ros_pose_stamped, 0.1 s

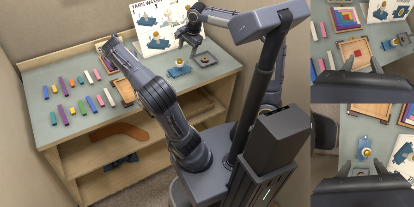R 471 -10 1002, 19 9 -98, 92 33 21, 69. L 448 285 1028, 47 -33 -82, -31 -93 20, 50. Camera -449 482 1742, 65 -22 -73, -37 -93 -5
right_pose: {position: {x: 0.4712, y: -0.0101, z: 1.0019}, orientation: {x: 0.572, y: 0.813, z: 0.092, w: 0.054}}
right_gripper: {position: 0.0695}
left_pose: {position: {x: 0.4475, y: 0.2853, z: 1.0283}, orientation: {x: 0.945, y: -0.124, z: 0.268, w: 0.142}}
left_gripper: {position: 0.0502}

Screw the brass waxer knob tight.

right_pose: {position: {x: 0.4473, y: -0.0224, z: 1.0218}, orientation: {x: 0.566, y: 0.805, z: 0.153, w: 0.088}}
left_pose: {position: {x: 0.4474, y: 0.2853, z: 1.0284}, orientation: {x: 0.945, y: -0.123, z: 0.268, w: 0.141}}
